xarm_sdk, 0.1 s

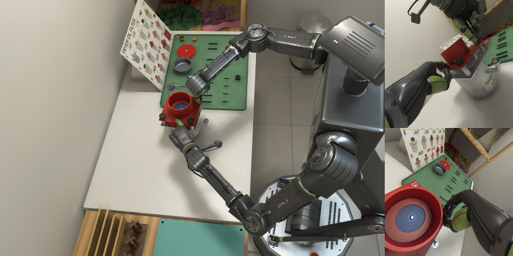R 560 -144 925, -1 0 -100, 24 -97 0, 23, tips 13 28 124, 24 66 125, 6 66 125, -10 40 63, -21 39 57. L 591 31 875, 41 -41 -82, -59 56 -58, 0, tips 33 -78 95, 29 -111 121, 5 -40 64, -10 -38 58, -22 -37 55. Base. Camera 199 757 2087, 24 -52 -82, -95 -29 -9
right.set_servo_cartesian([560.3, -143.6, 924.7, -179.7, 0.6, 14.0])
right.set_gripper_position(202)
right.move_thumb(13.4, 27.9, 124.0)
right.move_index(24.2, 65.7, 125.4)
right.move_middle(5.8, 65.9, 125.1)
right.move_ring(-9.6, 39.9, 62.5)
right.move_little(-21.0, 39.2, 56.7)
left.set_servo_cartesian([591.2, 31.2, 874.5, -144.6, -0.4, -133.9])
left.set_gripper_position(0)
left.move_thumb(32.7, -78.1, 94.6)
left.move_index(29.2, -110.8, 121.2)
left.move_middle(5.5, -40.0, 63.6)
left.move_ring(-9.8, -38.0, 58.4)
left.move_little(-22.3, -37.4, 54.7)
base.move(0.0, 0.0, 0.0)

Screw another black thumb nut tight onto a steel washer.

right.set_servo_cartesian([560.9, -145.1, 924.6, -179.5, 0.3, 39.2])
right.set_gripper_position(232)
right.move_thumb(13.5, 25.9, 123.9)
right.move_index(24.0, 67.5, 125.2)
right.move_middle(5.9, 67.9, 125.1)
right.move_ring(-9.9, 40.0, 62.6)
right.move_little(-20.6, 39.2, 57.1)
left.set_servo_cartesian([590.9, 31.3, 870.8, -145.5, -0.2, -133.9])
left.move_thumb(32.7, -78.0, 94.6)
left.move_index(28.1, -104.4, 122.7)
left.move_middle(5.4, -40.0, 63.5)
left.move_ring(-9.8, -38.1, 58.2)
left.move_little(-22.0, -37.6, 55.0)
base.move(0.0, 0.1, 0.0)
